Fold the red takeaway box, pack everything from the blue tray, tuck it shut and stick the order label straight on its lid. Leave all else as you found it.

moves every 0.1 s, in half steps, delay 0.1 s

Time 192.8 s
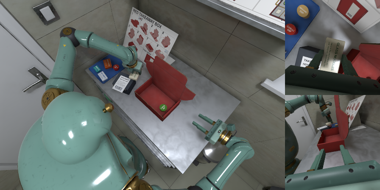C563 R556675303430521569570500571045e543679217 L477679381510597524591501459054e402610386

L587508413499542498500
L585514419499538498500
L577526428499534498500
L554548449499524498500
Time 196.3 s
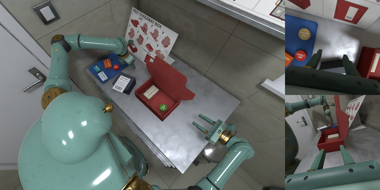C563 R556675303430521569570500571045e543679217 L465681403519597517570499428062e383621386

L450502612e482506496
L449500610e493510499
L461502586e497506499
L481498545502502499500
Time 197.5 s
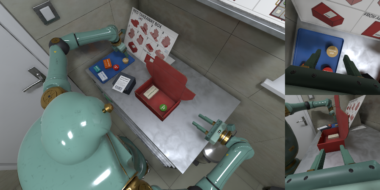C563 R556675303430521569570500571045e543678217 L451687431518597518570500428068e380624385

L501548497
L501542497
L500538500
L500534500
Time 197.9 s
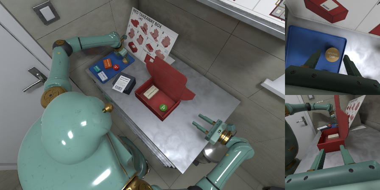C563 R556675303430521569570500571045e543678217 L452698431519597518569500428068e382628386

L499522498
hold
hold
hold
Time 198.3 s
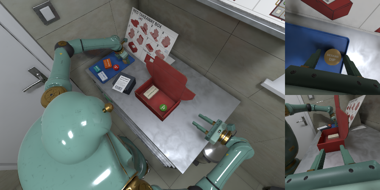C563 R556675303430521569570500571045e543678217 L452703431519597518569500428068e383630386

L500498500500500500472
hold
hold
hold
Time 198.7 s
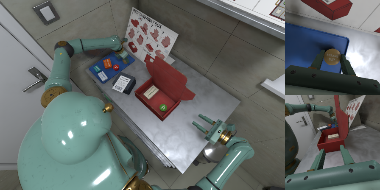C563 R556675303430521569570500571045e543678217 L452703431519597518569500428047e383630386

hold
L500500500500500500493
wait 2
L499462498
L499426498
L501404497
L503408489
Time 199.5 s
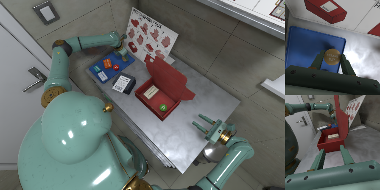C563 R556675303430521569570500571045e543678217 L452693431519597518569500428047e381628386

L515426462
L530446431e499470498
L541470404
L544488393
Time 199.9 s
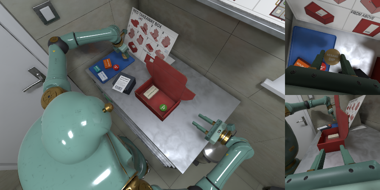C563 R556675303430521569570500571045e543679217 L457680421519596518570500428047e380622385

L546498390
L548500389500500500500
L548500389
L551500390
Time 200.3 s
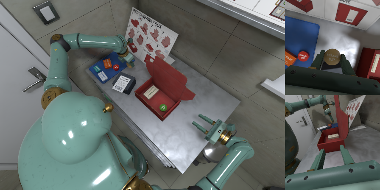C563 R556675303430521569570500571045e543679217 L467679399519596519570500428047e384619386

L560500398498498501500
L571500406
L583500415e608476493
L590500423e610476485
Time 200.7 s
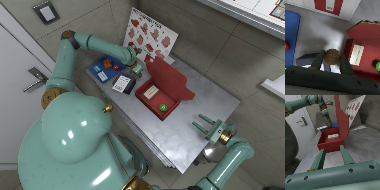C563 R556675303430521569570500571045e543679217 L481679379518597518571501429047e400615387

L592500426
L592502426
L594502425
L595502427
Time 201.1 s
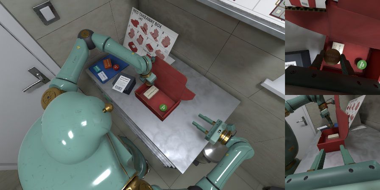C563 R556675303430521569570500571045e543679217 L500680363517597518570500429047e423611382

L594500425501500497500
L592502426
L589510430
L582522437
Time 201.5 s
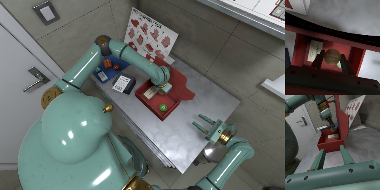C563 R556675303430521569570500571045e543679217 L520681348517597518571501429047e445611371

L554544457
L527566478
L509578495
L503574501
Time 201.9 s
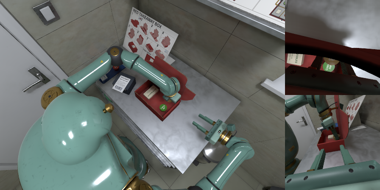C563 R556675303430521569570500571045e543679217 L529689341517597518571501429047e457618362

L499558503
L498540501
L498520501
hold
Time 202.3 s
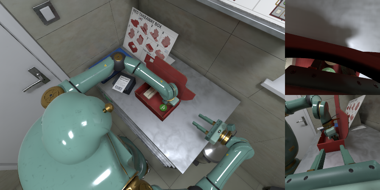C563 R556675303430521569570500571045e543679217 L530703341518597518571500429047e459627361

hold
L499500498500500500504
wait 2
L498500501500500500510
L498500501500500500508
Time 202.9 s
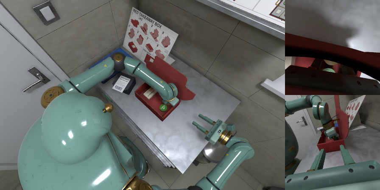C563 R556675303430521569570500571045e543679217 L530703341518597518571500429047e458627361

hold
hold
hold
hold
L499478498
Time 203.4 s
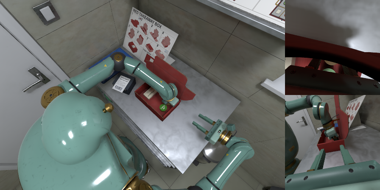C563 R556675303430521569570500571045e543679217 L530703341518597518571500429055e458627361

L499442498
L495414503
L487406509500498500500
L464420529500494500500
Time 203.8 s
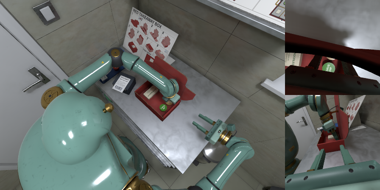C563 R556675303430521569570500571045e543679217 L529691341519597518571500429055e457621362

L432446554501488502500
L405474573501484502500
L396490580498482501500
L393498580498480501500
